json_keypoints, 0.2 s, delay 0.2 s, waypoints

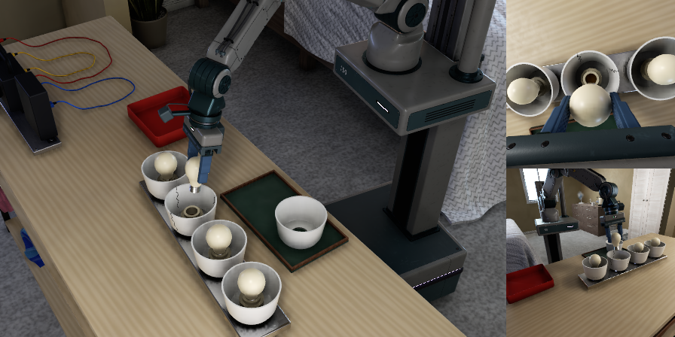R 724 215 179, 21 7 -97, 2 -100 -7, 55. Camera 1050 1221 1087, -32 -69 -65, -91 42 0
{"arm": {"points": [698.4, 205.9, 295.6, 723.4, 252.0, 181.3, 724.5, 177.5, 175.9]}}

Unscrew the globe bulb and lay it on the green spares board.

{"arm": {"points": [597.2, 179.7, 284.6, 655.1, 230.3, 186.2, 643.4, 163.8, 169.6]}}
